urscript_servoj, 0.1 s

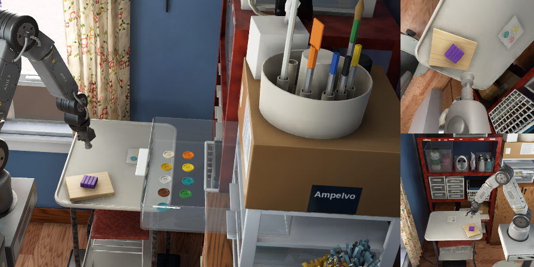R joints 29 24 -5 130 -5 10 101, 398 -231 919, 20 -19 -96, 75 -61 27, 40. Torso joints 532. Base. Camera -1229 -509 2063, 83 -4 -55, -1 -100 6
servoj([0.5024, 0.4273, -0.0794, 2.2629, -0.0880, 0.1810, 1.7703])
rq_move(0)
set_torso([0.532])
set_base([0.000, 0.000, 0.0000])

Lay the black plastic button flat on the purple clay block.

servoj([0.5016, 0.4453, -0.0808, 2.2616, -0.0863, 0.1646, 1.7704])
set_torso([0.556])
